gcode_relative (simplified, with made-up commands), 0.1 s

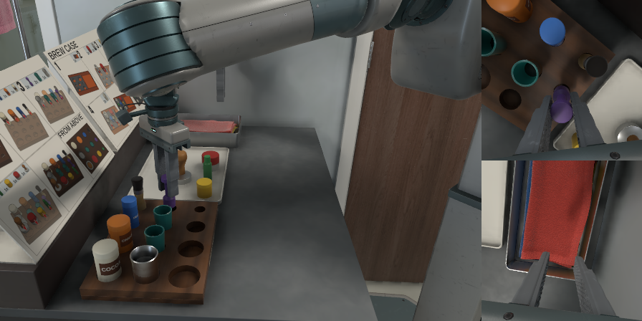R 733 103 143, 0 0 -100, 75 -66 0, 39. L 399 510 87, 0 0 -100, 100 7 0, 28. Base. Camera -319 894 571, 68 -57 -46, -64 -77 1

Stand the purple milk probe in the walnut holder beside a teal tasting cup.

T2 G91 G1 X-0.4 Y-0.2 Z-2.2 A0.0 B0.0 C0.0 S23.1
